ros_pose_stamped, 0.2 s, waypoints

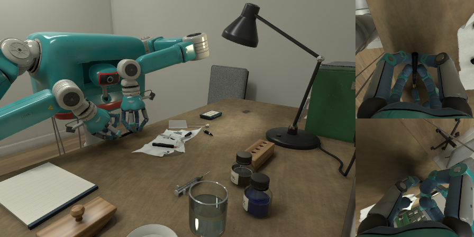R 295 -103 23, -4 63 -78, -5 78 63, 7, tips 0 0 124, 19 0 91, 0 20 91, -19 0 91. L 303 -16 26, 5 3 -100, 78 63 5, 15, tips 0 14 122, 14 0 122, 0 -14 122, -14 0 122. Camera 930 -500 315, -63 72 -31, 75 66 -1
right_pose: {position: {x: 0.2947, y: -0.1029, z: 0.0231}, orientation: {x: 0.029, y: -0.942, z: -0.333, w: 0.010}}
right_gripper: {position: 0.0067}
right_thumb: {thumb_x: 0.0000, thumb_y: -0.0003, thumb_z: 0.1237}
right_index: {index_x: 0.0189, index_y: 0.0000, index_z: 0.0914}
right_middle: {middle_x: 0.0000, middle_y: 0.0198, middle_z: 0.0913}
right_ring: {ring_x: -0.0194, ring_y: 0.0000, ring_z: 0.0907}
left_pose: {position: {x: 0.3029, y: -0.0158, z: 0.0255}, orientation: {x: 0.430, y: 0.902, z: 0.022, w: 0.016}}
left_gripper: {position: 0.0146}
left_thumb: {thumb_x: 0.0000, thumb_y: 0.0141, thumb_z: 0.1220}
left_index: {index_x: 0.0137, index_y: 0.0000, index_z: 0.1216}
left_middle: {middle_x: 0.0000, middle_y: -0.0139, middle_z: 0.1218}
left_ring: {ring_x: -0.0138, ring_y: 0.0000, ring_z: 0.1218}

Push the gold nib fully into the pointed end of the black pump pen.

right_pose: {position: {x: 0.2951, y: -0.1028, z: 0.0291}, orientation: {x: 0.031, y: -0.943, z: -0.332, w: 0.010}}
right_gripper: {position: 0.0073}
right_thumb: {thumb_x: 0.0000, thumb_y: -0.0002, thumb_z: 0.1233}
right_index: {index_x: 0.0189, index_y: 0.0000, index_z: 0.0912}
right_middle: {middle_x: 0.0000, middle_y: 0.0198, middle_z: 0.0914}
right_ring: {ring_x: -0.0191, ring_y: 0.0000, ring_z: 0.0923}
left_pose: {position: {x: 0.3036, y: -0.0152, z: 0.0242}, orientation: {x: 0.429, y: 0.903, z: -0.022, w: 0.031}}
left_gripper: {position: 0.0000}
left_thumb: {thumb_x: 0.0000, thumb_y: 0.0101, thumb_z: 0.1200}
left_index: {index_x: 0.0079, index_y: -0.0010, index_z: 0.1189}
left_middle: {middle_x: 0.0010, middle_y: -0.0069, middle_z: 0.1180}
left_ring: {ring_x: -0.0077, ring_y: -0.0010, ring_z: 0.1188}
